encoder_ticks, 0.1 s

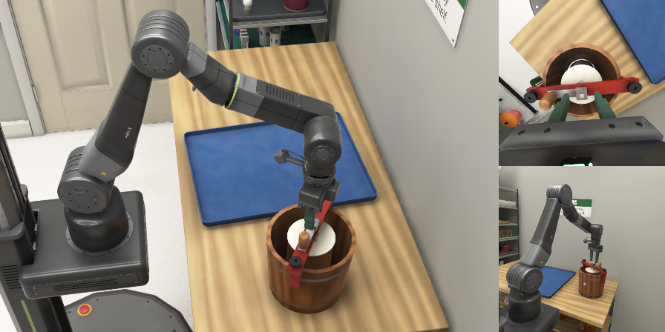R joints 12 34 77 0 69 -160, 556 -169 1056, 0 0 -100, 53 85 0, 47. Torso joints 492. Base. Camera 255 -1119 2204, 11 69 -71, 99 -15 1
2181,2437,2922,2048,2833,230,47,492,0,0,2048

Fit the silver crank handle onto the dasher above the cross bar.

2180,2403,2894,2048,2895,230,55,492,0,0,2048
